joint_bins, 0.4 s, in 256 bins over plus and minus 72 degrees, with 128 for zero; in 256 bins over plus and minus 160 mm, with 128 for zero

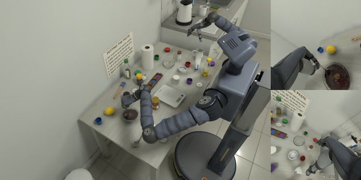R joints 16 80 16 119 73 -93 35, 440 -439 1108, 0 0 -100, 98 -21 0, 96, tips 15 -12 123, 21 106 124, 4 106 125, -13 107 122, -28 104 102. L joints 55 46 -64 107 16 -97 85, 587 300 901, 14 19 -97, -77 -60 -23, 0, tips 15 -39 123, 17 -50 125, 7 -45 63, -10 -43 56, -22 -42 51. Torso joints 678. Base. Camera -18 872 1957, 45 -51 -73, -80 -59 -7

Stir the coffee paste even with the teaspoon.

128 128 128 128 128 128 128 255 128 128 128 128 128 128 128 128 128 128 128 128 128 128 128 122 129 138 130 137 142 137 0 129 128 128 128 127 129 128 128 128 128 128 128 128 128 128 128 128 128 128
